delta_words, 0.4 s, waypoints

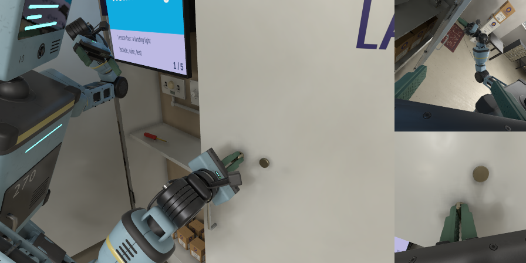R 79 350 632, 60 1 80, 52 75 -40, 6. L -309 177 957, 53 50 -68, -53 -44 -73, 110. Camera 1425, -2 40 92, 100 4 0

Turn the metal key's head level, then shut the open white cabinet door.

R up 1 tipaway 21 cw 1 tipleft 28 close 6 L right 0
